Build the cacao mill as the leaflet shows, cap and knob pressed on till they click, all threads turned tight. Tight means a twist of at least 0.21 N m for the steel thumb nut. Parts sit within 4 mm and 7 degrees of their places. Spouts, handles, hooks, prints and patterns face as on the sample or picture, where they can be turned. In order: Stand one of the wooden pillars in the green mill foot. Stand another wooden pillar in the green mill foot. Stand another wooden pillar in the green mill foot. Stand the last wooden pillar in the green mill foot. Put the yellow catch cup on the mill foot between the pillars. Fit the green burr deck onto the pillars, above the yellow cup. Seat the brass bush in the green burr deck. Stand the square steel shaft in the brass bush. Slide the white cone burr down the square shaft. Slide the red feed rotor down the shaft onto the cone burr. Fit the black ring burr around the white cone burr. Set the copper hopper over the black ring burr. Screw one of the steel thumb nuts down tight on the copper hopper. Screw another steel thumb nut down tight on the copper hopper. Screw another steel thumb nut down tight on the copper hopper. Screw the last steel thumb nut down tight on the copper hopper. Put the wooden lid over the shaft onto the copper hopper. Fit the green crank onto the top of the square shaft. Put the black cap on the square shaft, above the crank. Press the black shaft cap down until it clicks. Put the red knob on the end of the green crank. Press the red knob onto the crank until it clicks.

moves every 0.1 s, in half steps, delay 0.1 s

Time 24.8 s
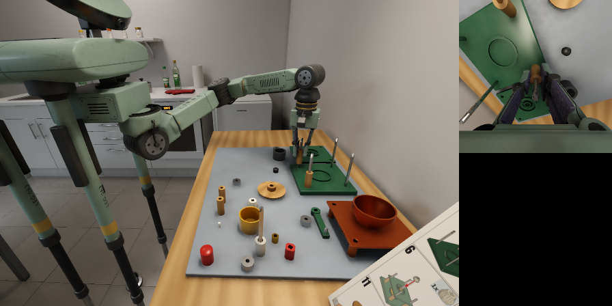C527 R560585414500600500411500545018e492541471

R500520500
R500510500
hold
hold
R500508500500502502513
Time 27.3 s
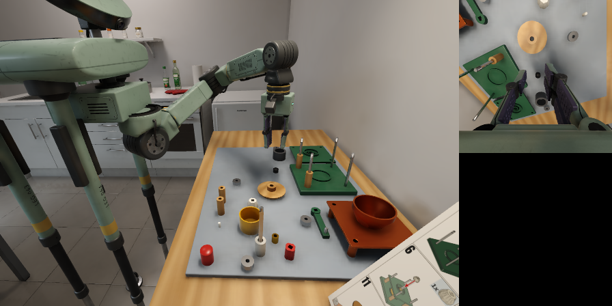C527 R529568396501600500411501545034e483528472

R388534437
R386532437
R388532437e524506483
R396530442e533510476
R409528448e535508472
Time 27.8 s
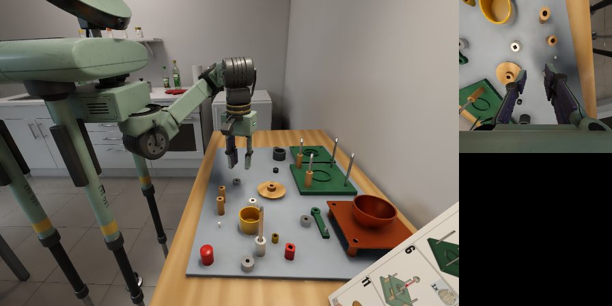C527 R498577380501600500411501545034e486528469

R435524463e537520473
R461524476e536532482
R484522488
hold
hold
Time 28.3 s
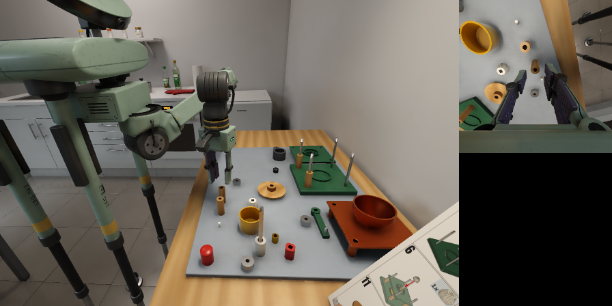C527 R491581375500600500411500545034e492531465

hold
R500500500
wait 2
R502512500
R502524502
R502538502
R502544502
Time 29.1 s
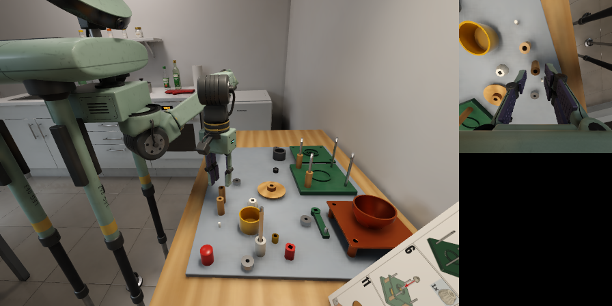C527 R491585376500600500411500545034e493533466

R500538500
R500528500
R500514500
hold
hold
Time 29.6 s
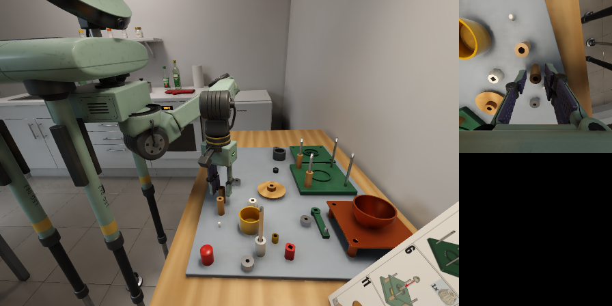C527 R492592376500600500411500545034e494536466

R500500500500500500479
hold
hold
hold
hold
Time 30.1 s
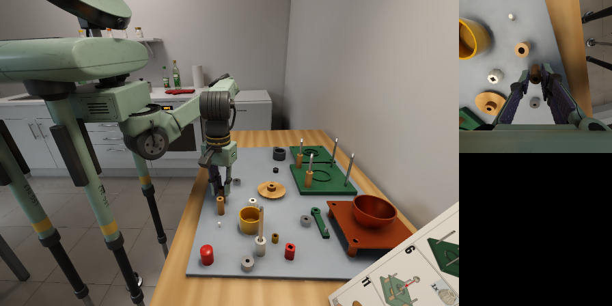C527 R492592376500600500411500545019e494536466

hold
hold
R500500500500500500490
hold
hold
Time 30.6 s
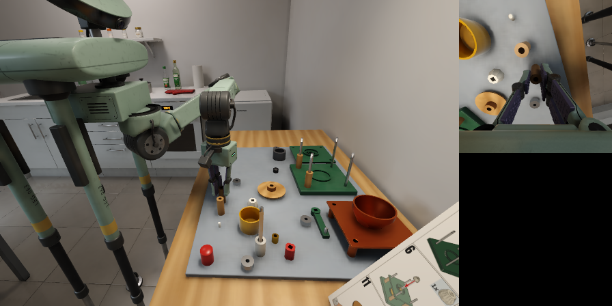C527 R492592376500600500411500545018e494536466

hold
hold
R500476500
R502452500
R518438502
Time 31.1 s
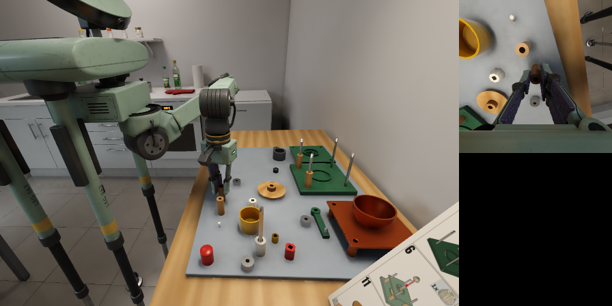C527 R492585376500600500411500545018e493534466

R541440503
R573446505
R598448508
R608450509
R612450509
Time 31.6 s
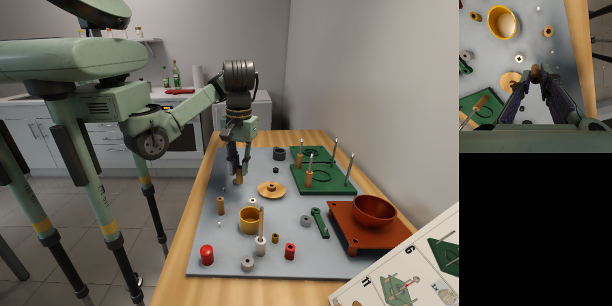C527 R511573377499600499411500545018e494532464

R614450509
R614450510
R614450510
R614452510
R616454508
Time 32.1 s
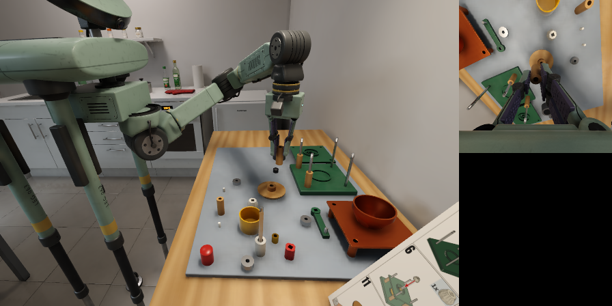C527 R540560380499600499411499545018e500530455

R616458508
R620470510
R622486510
R620498510
R620500510
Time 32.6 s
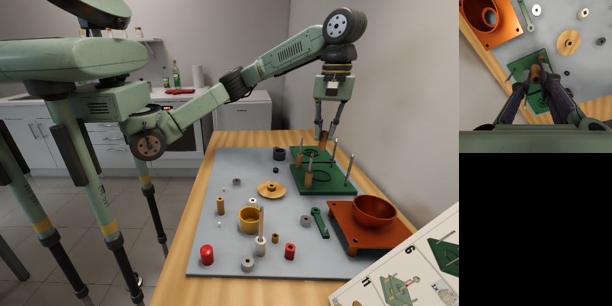C527 R570553382498600499411499545018e508528436

R602502508
R583504506
R551514504
R526520501
R510516501
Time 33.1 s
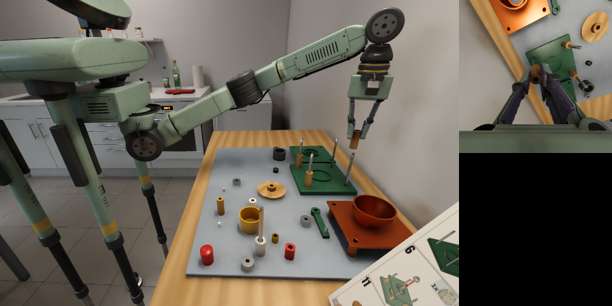C527 R587556384500600500411500545018e512529420

R504506500
hold
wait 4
R500506500
R502512500
R502520500
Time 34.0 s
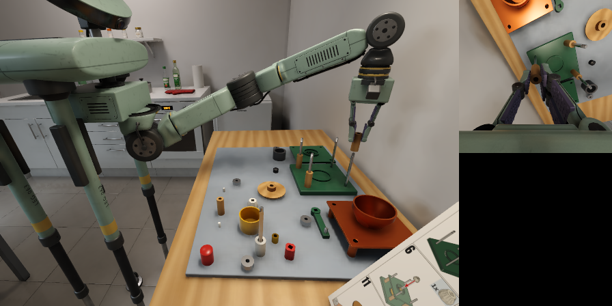C527 R588557384500600500411500545018e512530421

R500526500
R500534500
R500542500
R500562500
R502594502
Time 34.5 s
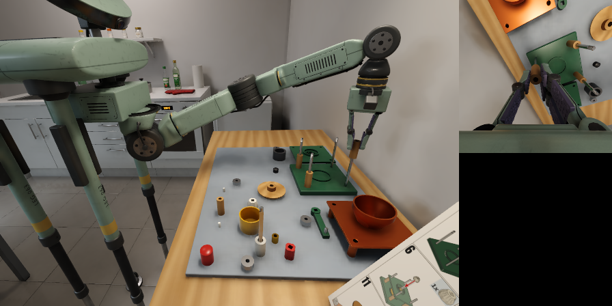C527 R587562383502600500411502545018e513534426

R504612502
R500586502
R498562500
R500548500
R500532500
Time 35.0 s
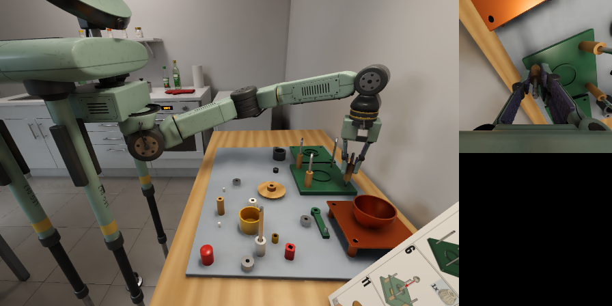C527 R588586384500600500411500545018e514544433

R500520500
R500510500
hold
hold
R500502500500500500513
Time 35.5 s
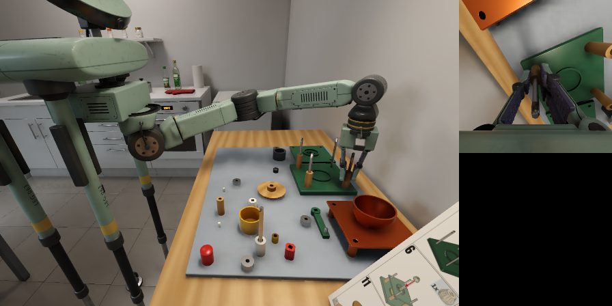C527 R588588384500600500411500545018e514545434

hold
hold
hold
hold
hold
R500492500
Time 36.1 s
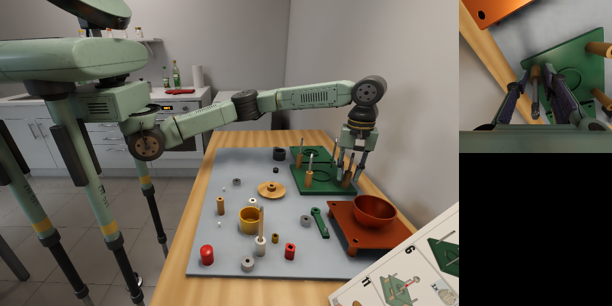C527 R588588384500600500411500545031e514545434

R500476500
R500452500
R500428500
R500412500
R500406500
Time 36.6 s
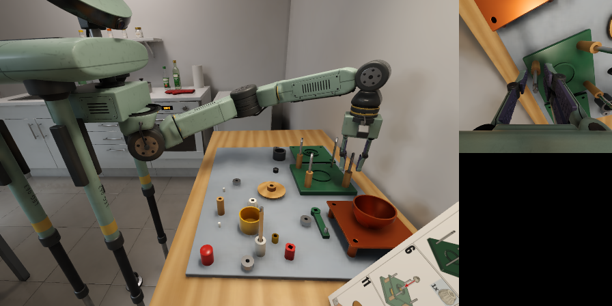C527 R588575384500600500411500545031e514539430

R492418497
R475438495
R450466490500500500503
R419486483
R397498478
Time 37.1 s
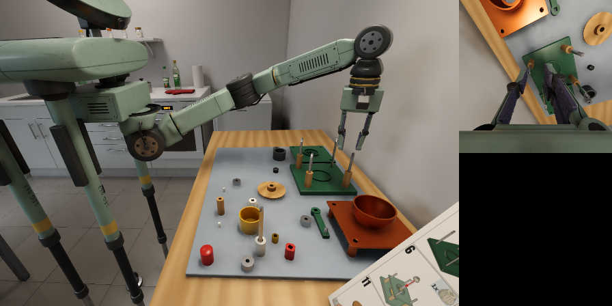C527 R575561381501600500411501545034e510532433

R380500474
R378506474500500502500
R378514474
R378524474
R380528474
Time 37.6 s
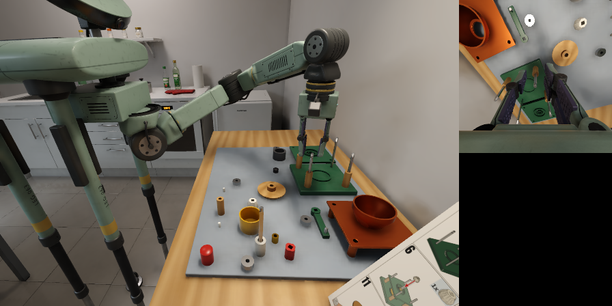C527 R548563375501600500411501545034e503531449

R378532474
R380532474
R378534474
R380532474
R378532474
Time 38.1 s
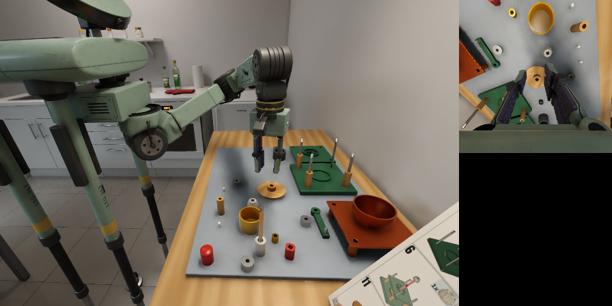C527 R518571369501600500411501545034e500531455

R380532474
R392530477
R405528479
R432524486
R463524492
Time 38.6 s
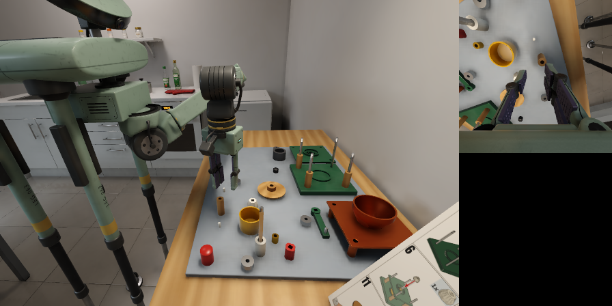C527 R492578364501600500411501545034e500528453

R483520496
hold
hold
hold
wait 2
R502512500
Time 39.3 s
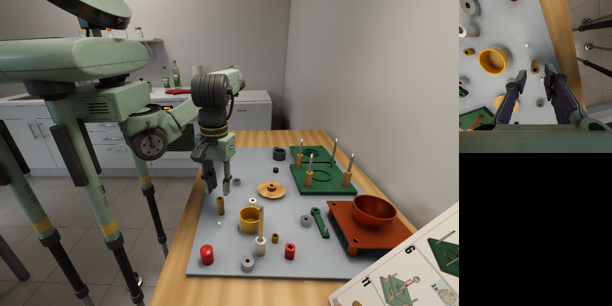C527 R490581363500600500411500545034e500529453

R502526498
R502540498
R500544500
R500538502
R500528500
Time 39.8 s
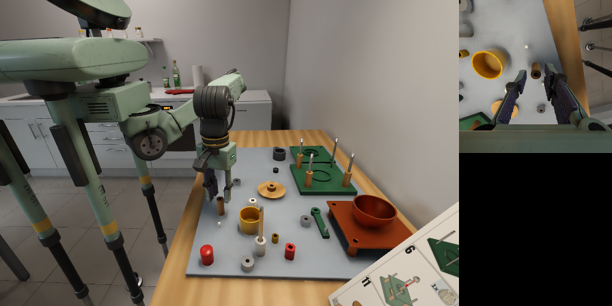C527 R491589363500600500411500545034e502532453

R500516500
hold
hold
R500500500500500500479
hold
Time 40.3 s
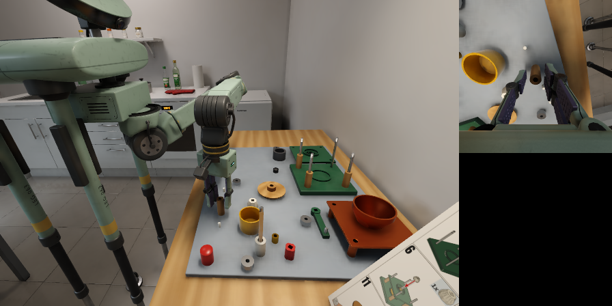C527 R491592363500600500411500545033e502533453

hold
hold
hold
hold
hold
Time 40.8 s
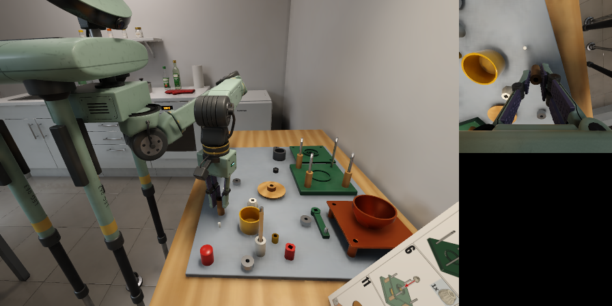C527 R491592363500600500411500545018e502533453

hold
R500500500500500500490
hold
hold
hold
R500476500
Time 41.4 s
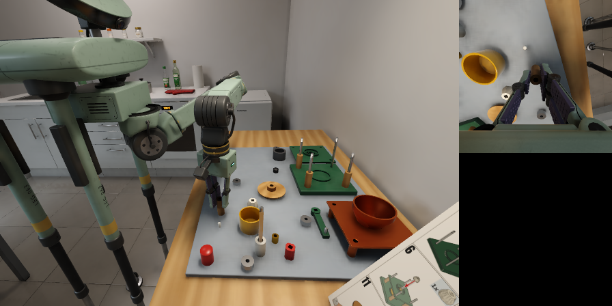C527 R491592363500600500411500545018e502533453

R502454502
R517442508
R536448518
R566458532
R588468544
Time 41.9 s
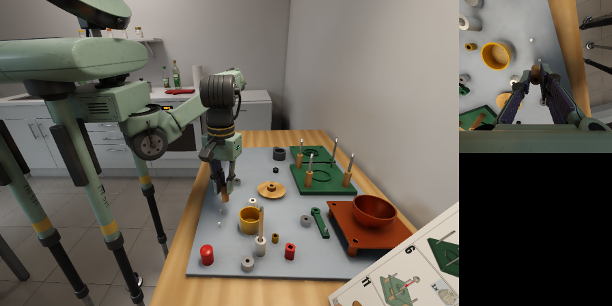C527 R500579368500600499411500545018e499531456

R601472552
R607470556
R609470553
R609470553
R609470553
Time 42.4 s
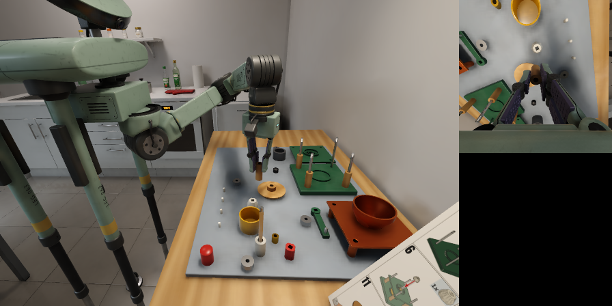C527 R525572380499600499411499545018e497535462

R607470554
R607470554
R607470554e506484483
R609468553e501462476
R609468553502498498500e506464467
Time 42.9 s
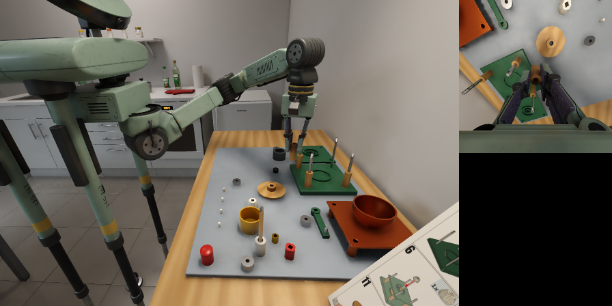C527 R555563395499600499411499545018e498533459

R611468553
R611470553
R607470552
R603470550
R587476540
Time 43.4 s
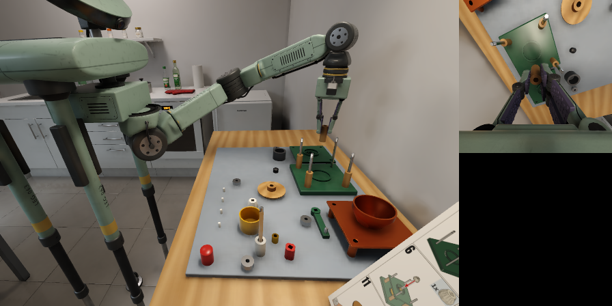C527 R579556407498600499411499545018e505529445

R570484532
R545500519
R523512509
R508514503
hold
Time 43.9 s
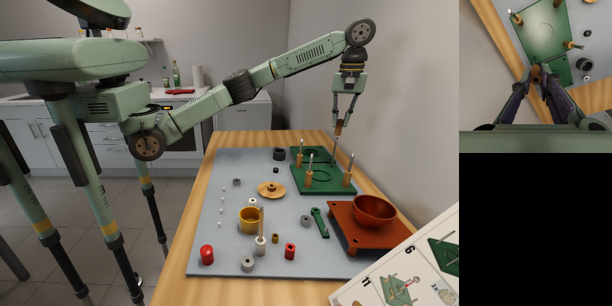C527 R589556412500600500410500545018e509529435

hold
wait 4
R502504500
R502510500
R502518500
R500524500
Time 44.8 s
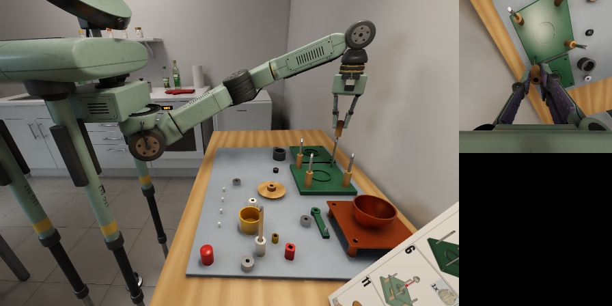C527 R589558412500600500411500545018e509530436

R500534500
R500544500
R500564500
R500578500
R500586500
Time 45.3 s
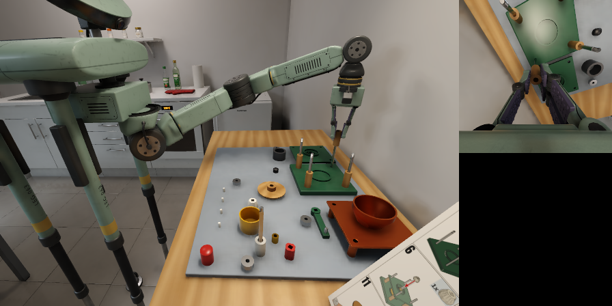C527 R589569412500600500411500545018e509537443

R500584500
R502564500
R500546500
R500528500
R500518500
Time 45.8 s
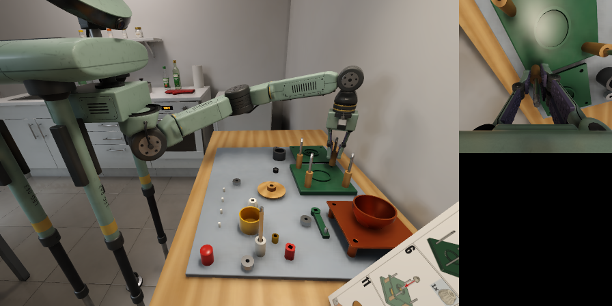C527 R589587412500600500411500545018e509544448

R500510500
hold
hold
R500508500500500500512
hold
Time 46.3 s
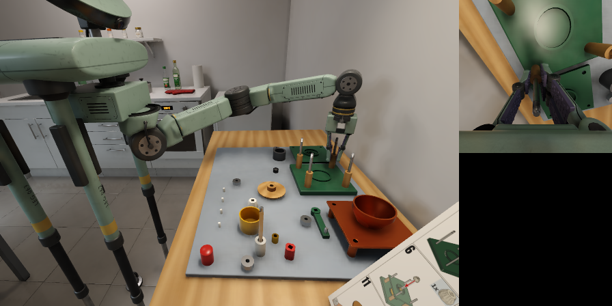C527 R589587412500600500411500545018e509545448

hold
R500498500
hold
hold
R500492500
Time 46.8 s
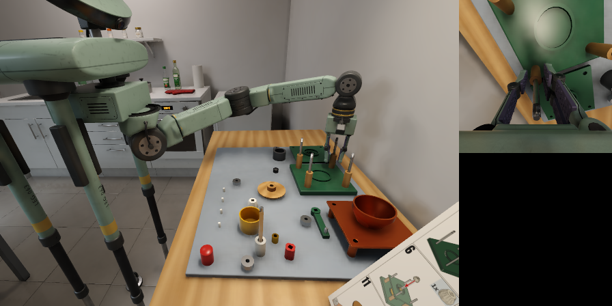C527 R589588412500600500411500545030e509545449

R500476500
R500452500
R500428500
R500410500
R500406500
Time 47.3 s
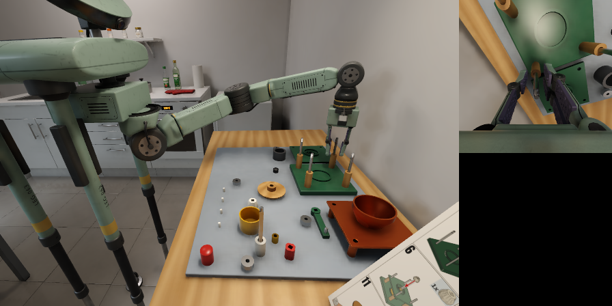C527 R589577412500600500411500545030e509538445

R493416493
R480438482
R458464467500500500540
R433486448500500500540
R411498432500500500540
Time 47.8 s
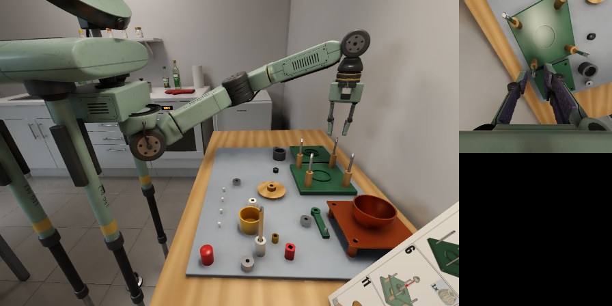C527 R584561407501600500411501545032e506531444

R402502423500500502539
R397500418
R397502418
R398508420
R398518420
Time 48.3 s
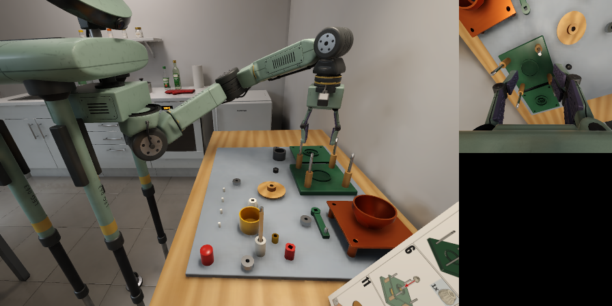C527 R559561388501600501411500545073e501529451

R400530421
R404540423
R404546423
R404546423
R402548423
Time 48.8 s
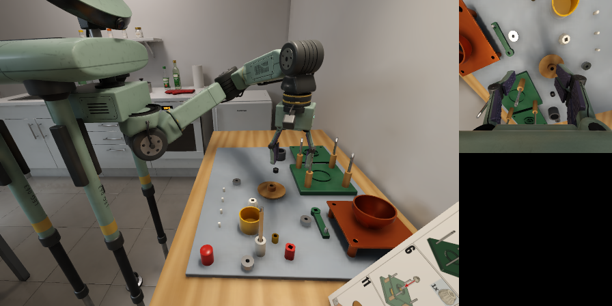C527 R532571366501600501411500545074e502529449

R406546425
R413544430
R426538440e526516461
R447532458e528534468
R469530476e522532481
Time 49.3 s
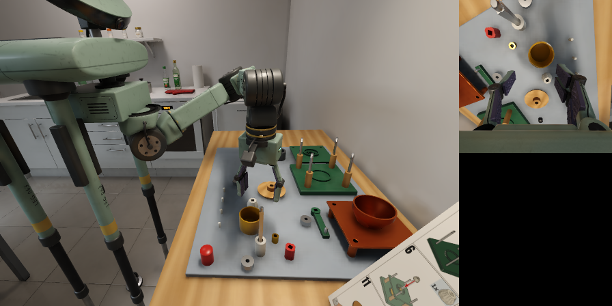C527 R512581351500600501411500545074e508531440

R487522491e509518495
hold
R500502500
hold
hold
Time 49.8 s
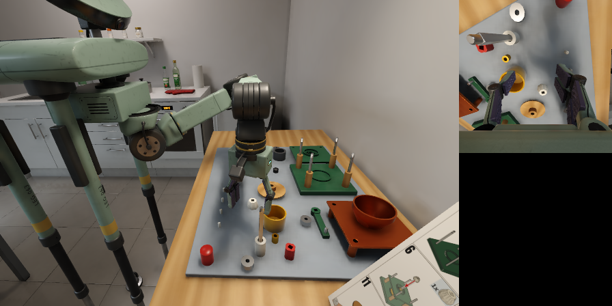C527 R510584349500600500411500545074e509533439

hold
R516498500
R536496502
R561492505
R573490505
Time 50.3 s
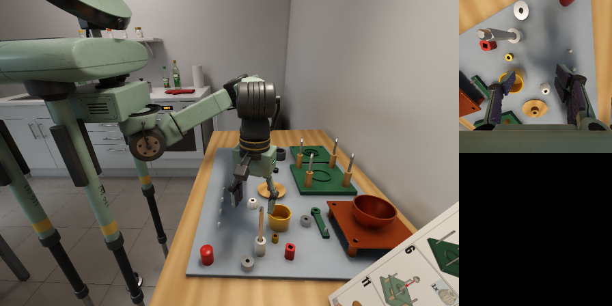C527 R517583350500600500411500545074e509534439

R561500505
R534512502
R512514501
R504506500500500498500
R500500500
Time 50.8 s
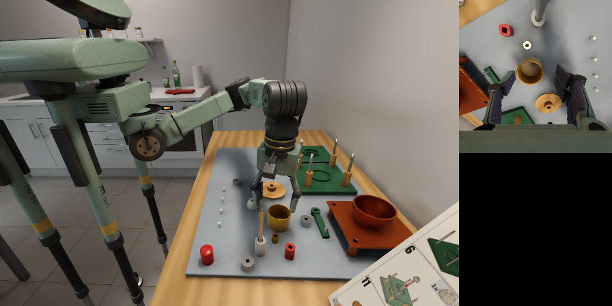C527 R525584350499600500411499545074e510536439

hold
hold
hold
R508494501
R514490500
R516496500
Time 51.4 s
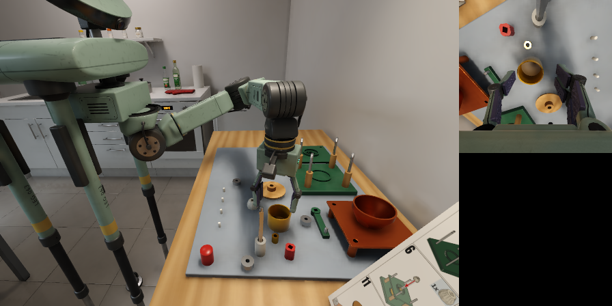C527 R527583351500600500411500545074e510536438

R512506501
hold
hold
R500500500
hold
hold
